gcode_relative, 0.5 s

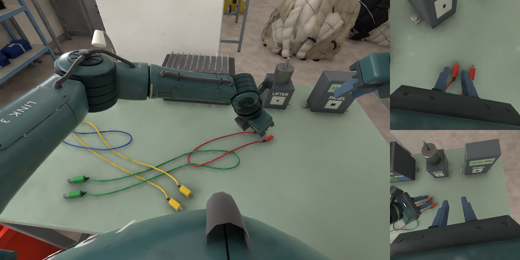R 498 -295 1010, 50 7 -86, 15 -99 0, 30. L 524 -136 837, 30 -40 -87, -80 -60 0, 30. Base. Head 7 48. Camera 107 10 1272, 66 8 -74, 12 -99 0

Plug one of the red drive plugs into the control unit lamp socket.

T2 G91 G1 X0.1 Y0.0 Z0.0 A-0.1 B0.5 C0.0 S0.0
